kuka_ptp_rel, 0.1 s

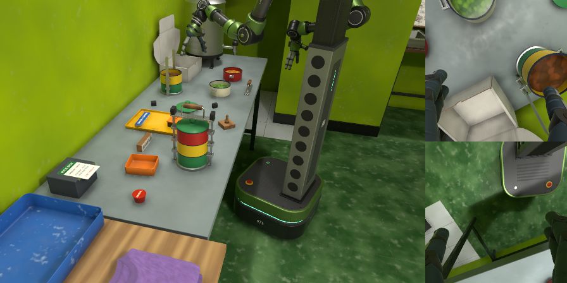R joints 1 -49 126 -41 -79 -83, 147 -294 912, 0 0 -100, 0 100 0, 126, tips 0 -75 146, 12 74 147, -12 74 147. L joints -15 15 92 -41 -99 -104, 568 164 1014, 2 0 -100, 33 94 1, 126, tips 0 75 146, 12 -74 147, -12 -74 147. Torso joints 781. Base. Camera -547 1665 1566, 46 -72 -52, -83 -56 3

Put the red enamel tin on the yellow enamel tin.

L: PTP_REL {A1 -2.84, A2 -0.43, A3 -0.91, A4 -0.09, A5 -0.81, A6 3.01}
